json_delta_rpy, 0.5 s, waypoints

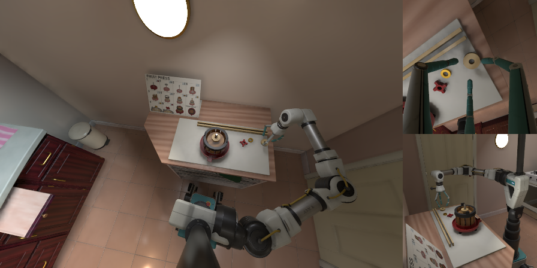R 602 -326 71, -1 1 -100, -81 -59 1, 67, tips 0 -40 199, 34 20 199, -35 20 199. Base. Camera 103 8 946, 43 13 -90, 28 -96 -1

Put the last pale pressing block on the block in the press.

{"arm": {"position": {"x": 4.1, "y": -9.7, "z": -17.1}, "rotation": {"roll": -0.2, "pitch": -0.3, "yaw": 0.0}, "grip": 0.39, "thumb": {"thumb_x": 0.0, "thumb_y": -0.2, "thumb_z": 0.0}, "index": {"index_x": 0.3, "index_y": 0.1, "index_z": 0.0}, "middle": {"middle_x": -0.3, "middle_y": 0.3, "middle_z": 0.0}}, "base": {"forward": 0.0, "left": -0.1, "turn_left": 0.0}}
